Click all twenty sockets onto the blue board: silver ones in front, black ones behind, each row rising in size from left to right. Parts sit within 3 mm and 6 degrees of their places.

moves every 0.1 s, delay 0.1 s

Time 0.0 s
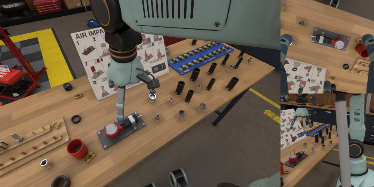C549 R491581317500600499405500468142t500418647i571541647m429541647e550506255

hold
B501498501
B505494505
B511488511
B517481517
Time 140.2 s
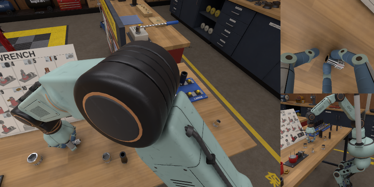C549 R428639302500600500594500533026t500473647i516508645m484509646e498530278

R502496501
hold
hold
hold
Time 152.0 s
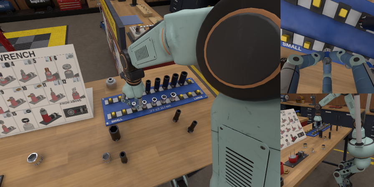C549 R493628344497600499599503512012t500486645i511507645m487507645e532516283

R500507500
R500508500
R500509500
R500510500
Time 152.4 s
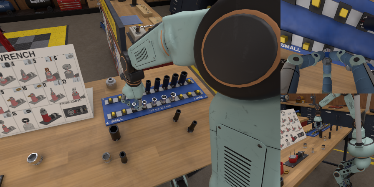C549 R493629345497600500599503512012t500486645i511507644m488507644e531517283

R500511500t499519489i482485486m523490486
R500510500
R500512500t500518490i479488485m522487485
R499500501
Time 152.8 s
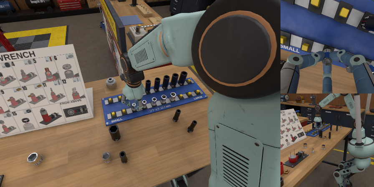C549 R492630345497600500599503512012t500486645i511507644m488507644e531517284

hold
hold
R500501500
hold
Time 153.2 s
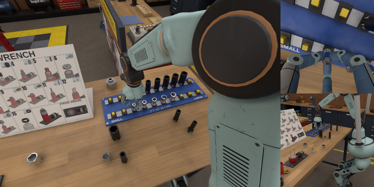C549 R493630344497600499599503512012t500486645i511507644m487507644e531517284

hold
R500500500
R500498500
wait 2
Rt500514493i484489490m518490490
R500497500t500505498i494496497m506497497
R500489499501500499500t500499500i501501500m499500500
R499481498501499499500t500497500i502502500m498501500
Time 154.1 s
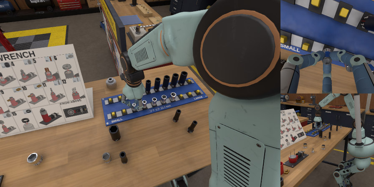C549 R493629344498600499599503512014t500485646i512507645m487507645e531517283

R498477490500495499500t500495499i504503499m496502499
R497479480500489499500t500486501i512507501m488507501
R496485473500485499500t500487501i512506502
R496490469500483499500i510505502
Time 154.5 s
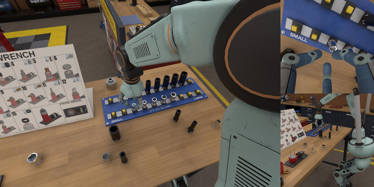C549 R492620339499600500597501523030t500476646i519512645m480511645e534514277

R496493468500482499500t500496500m496503501
R496495468500482500500
R495496468499483500500t500499500i502501500
R495497467499483500500m499500500
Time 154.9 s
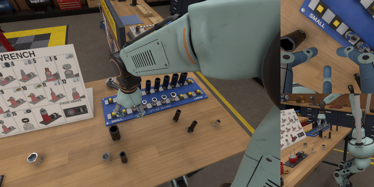C549 R490617325500600501588500548044t500470646i526515646m474515646e538510268

R495497467499483500500i501500500m499500500
R496497467499483500500
R496498467500482500500
R495498468500482500500
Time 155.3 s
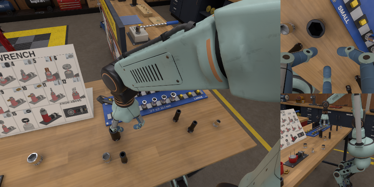C549 R488616310500600501572500569046t500469646i527515646m474515646e543508262

R495498467499482500500
R495498467499484500500
R495500467499489500500
R495502467499494500500
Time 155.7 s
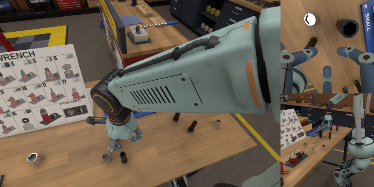C549 R486615296500600501553499585046t500469646i527515646m474515646e549507257

R497505475
R498507485
R499506494
hold
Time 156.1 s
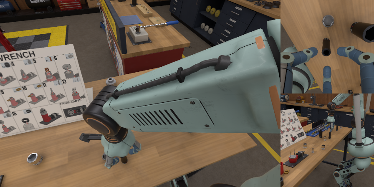C549 R484617287500600501550500586046t500469646i527515646m473515646e551507257

hold
hold
R500508501t500511500i490494500m510494500
R500515501
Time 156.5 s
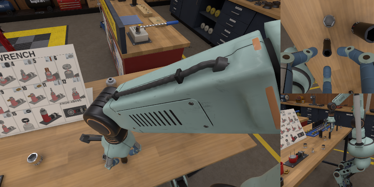C549 R484618287500600500550500586045t500470646i527515646m474515646e551507257

R500518501t500511500i490494500m510494500
R500516501t500502500i497498499m503498499
R501511500t500509496i488494494m512494494
Rt500502499i497498499m503499499
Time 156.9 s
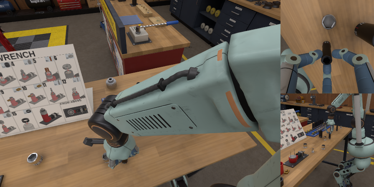C549 R485625287500600500550500586023t500480646i517509646m484509646e547507259

R500501500t500510496i488493495m512493495
Rt500516493i481489489m519489489
Rt500520490i476486484m524486484
hold
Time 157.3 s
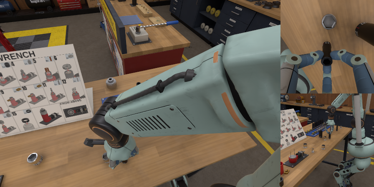C549 R485626287500600500550500586015t500484645i513508645m487507645e546507259

hold
R500490500
R500479501
R500467507500502500500
